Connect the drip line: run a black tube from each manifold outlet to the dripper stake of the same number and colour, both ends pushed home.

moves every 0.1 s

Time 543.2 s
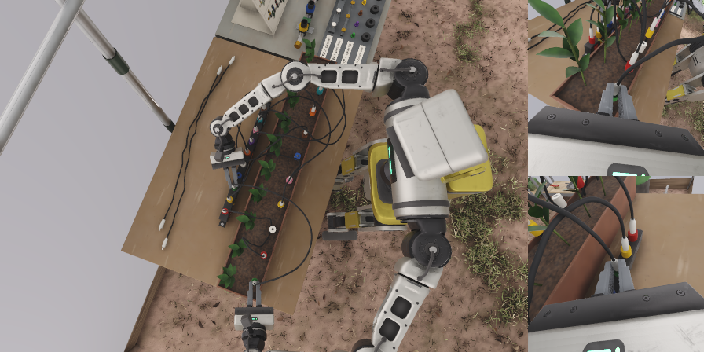C578 R471771293514557419402500482011e521709364 L490754214499556583600502500010e558702176

hold
R500521500505500500500 L499519499
R500511500503500499500 L499509499498500497500
R500500500501500499500 L500499499500500498500
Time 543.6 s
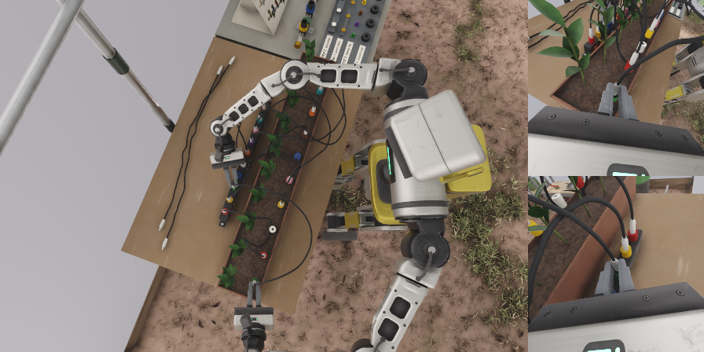C578 R471771293515557419402500482011e521709365 L490754214500556583600500500010e558703176

R500498500500500499500 L500497500500500499500
R500497500 L500496500
hold
hold
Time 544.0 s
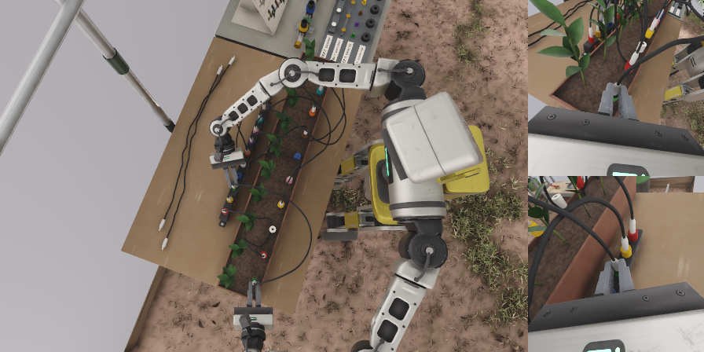C578 R471771293515557419402501482011e521708366 L490754214500557582600500500010e559702175

hold
R501499500500500500500 L501499500500500500500
hold
hold
hold
R501499500500500500500 L501499500500500500500
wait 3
R501500500500500500513 L501499500500500500514
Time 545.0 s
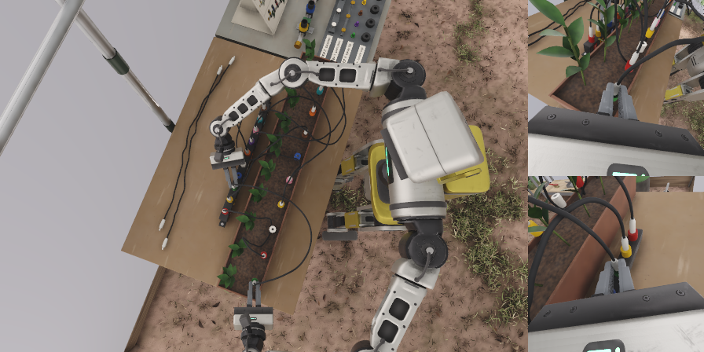C578 R471771293515558420402501482011e521707366 L490754214500557582600500500010e559702175

hold
hold
R500501501 L500502500
hold
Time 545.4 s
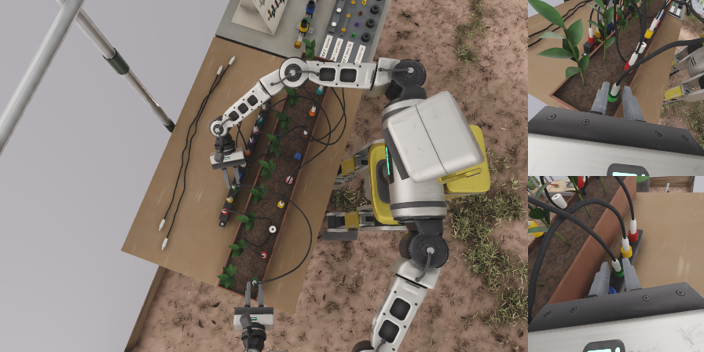C578 R471770293515557420402501482024e521707366 L490754214500557582600500500024e559702175

hold
L500500499
R499496502499500500500 L500496498501500500500
R498490505 L499491496
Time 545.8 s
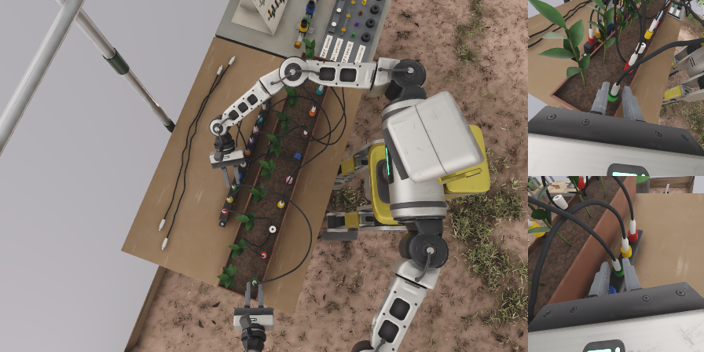C578 R471769294515557419402501482024e521707366 L490753213500556583600500500024e559702175

R498483508500500500500 L499486492
R499476511503499500500 L499481488498500500500
R500467512507498501500 L496474483495501501500
R501459513510498502500 L494468481492502502500
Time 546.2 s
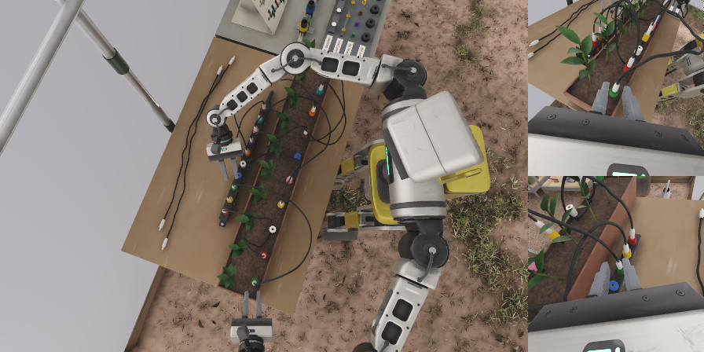C578 R471757299515563424402501481024e522698371 L489743207500560580600501499024e559699175

R502453512514497502500 L491463481488503503500
R503450511516497502500e505447496 L489461482485503503500
R504449509517496502500e507452492 L487461489484503503500
R504450511517496502500e508460491 L486463497484503503500
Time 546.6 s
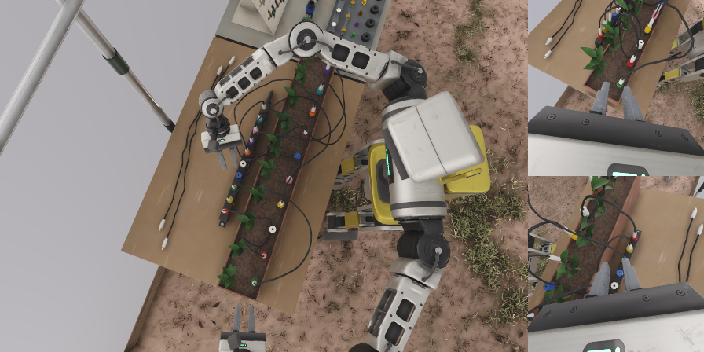C578 R472734303516580442403503476024e524677371 L484726201500576565600505494024e555690177

R503455517517497503500e510465493 L486465507483503504500
R503461524518499503500e511472498 L486467514482503504500
R504469534518500504500e512477506 L486467517483503504500
R504477541517501504500e512481512 L485468518483503504500
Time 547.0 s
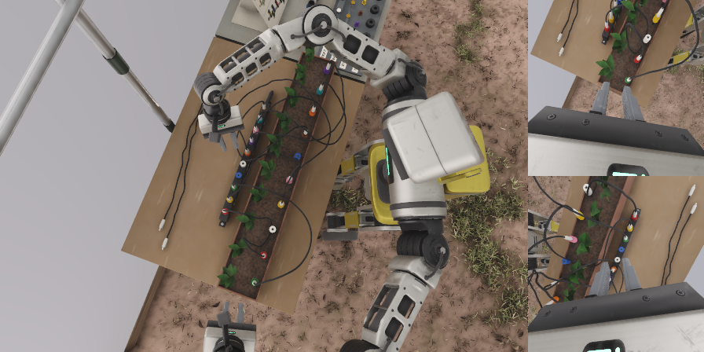C578 R474719316512593466403504476024e529663371 L477711207497591542599509488024e550680183

R504484542516501503500e512484512 L487471517484502504500
R503488538514501503500e510489512 L489475514487502504500
R502492528510501503500e507495511 L492482509491501503500
R502495517507501502500e504497507 L494489506494501501500
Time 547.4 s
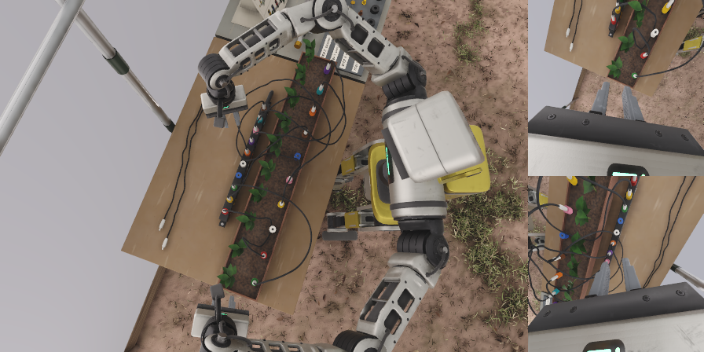C578 R475714331507598483402503479024e533658376 L473701212493596525598511483024e545672190

R501497508e502498502 L497495503
hold
L500501499500500501500
hold
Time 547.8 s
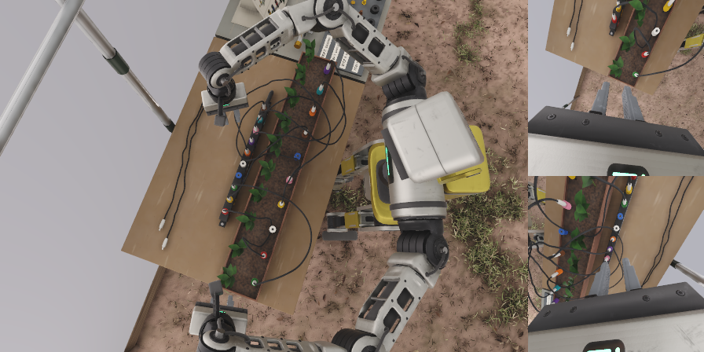C578 R475713332507599485402504479024e534658377 L473700213493597524598511483024e544671191

hold
B500500498
L500500500 B503500489
B507500474
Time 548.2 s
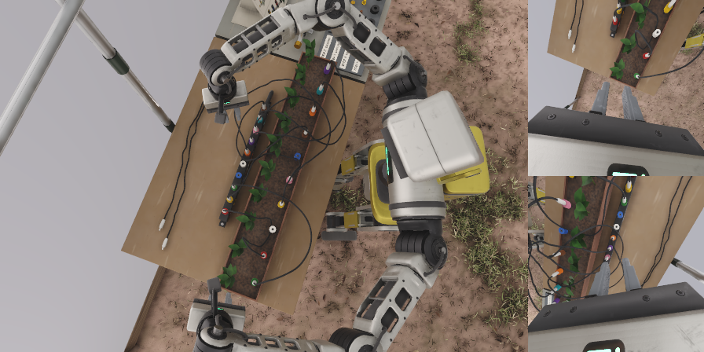C578 R476713334506599485402503481024e534658378 L470700216493597524597512481024e542671192

R499501502 L499500502 B512500458
L498501503 B515499445
B517499437
R500500501 B518499435
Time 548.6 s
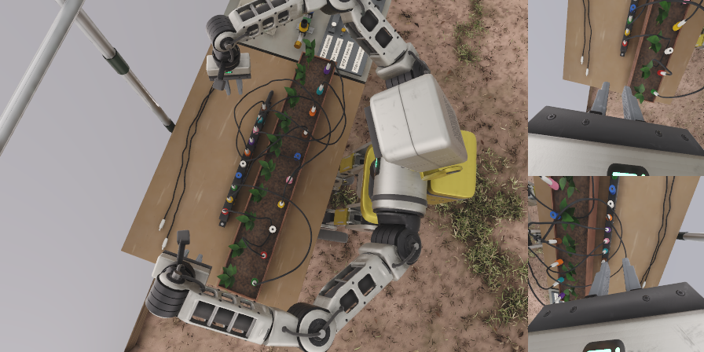C578 R477713358504599484400504499024e542658389 L451700242498597525593512464024e520671204

B517499438
B514499447
B510499459
L501499499 B506500475
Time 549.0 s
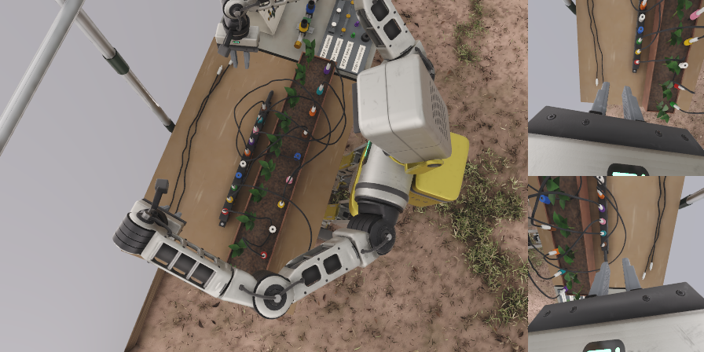C578 R482713377501599483401504514024e552658399 L439700266502597525586511450024e500671220

L501499498
R500500497 L500500497
hold
hold
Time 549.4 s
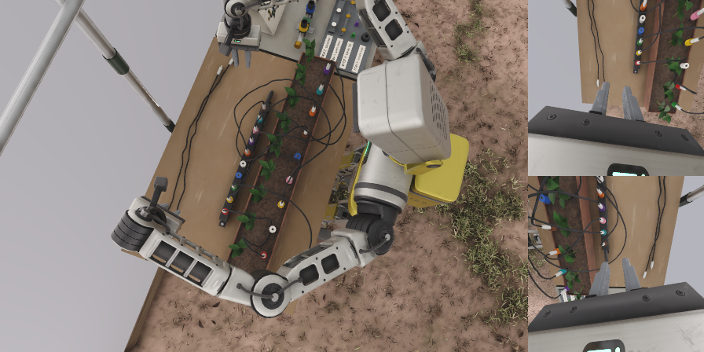C578 R483713377501599483401504514024e553658399 L439700266501597525586512450024e498671221

L500500501
hold
hold
R499504505502500501500 L496505501498500499500
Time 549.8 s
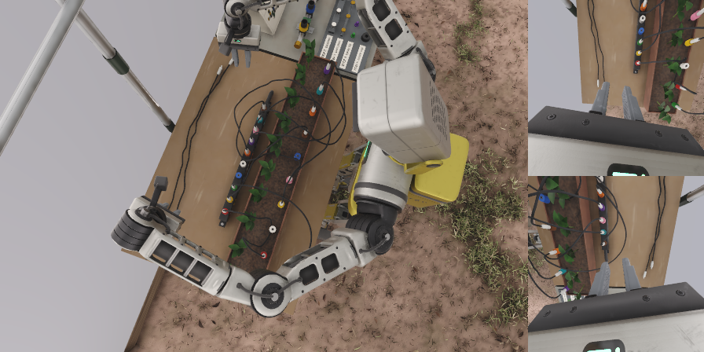C578 R482713377501599484401503514024e553658399 L439700266502597525586511450024e498671221

R497509513505499502500 L490511502495500499500
R495515522508499502500 L483520503492501500500
R494521530511499503500e499510507 L477528502490502501500
R492525536513498503500e498515509 L474536500488503503500
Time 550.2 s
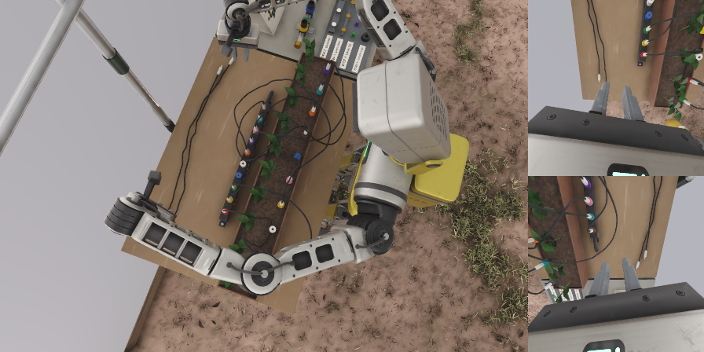C578 R480721388497600498401498513024e553660401 L430711267502599512585505447024e494673231

R491528540514497502500e496518508 L472540499487504506500
R490529541515497502500 L472542496487505508500
R490529541515497501500e493518503 L473542494488505510500
R491529540515496500500e492520502 L475542494489506511500
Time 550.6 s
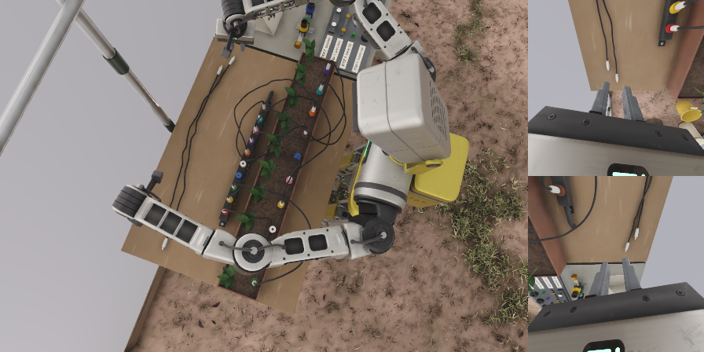C578 R476734406495598519400494507024e550668403 L418729265489599493580505440024e490679240

R491531538515496501500e491523503 L476544495489506511500
R489535533515496501500e491526501 L479545496489506512500
R488538527514495502500e491525499 L482546496490506513500
R487542521513493503500e491529499 L484548495490507513500
